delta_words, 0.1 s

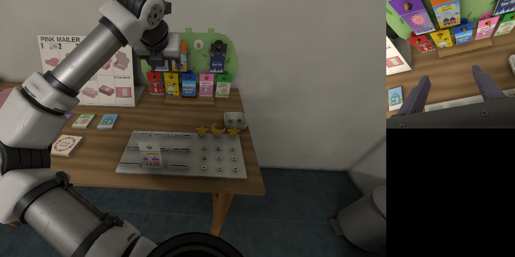R -85 225 520, 4 78 62, 100 0 -6, 69. Base. Camera 1242, 0 69 72, 100 0 0

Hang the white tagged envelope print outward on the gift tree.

R left 11 down 15 near 54 tipnear 2
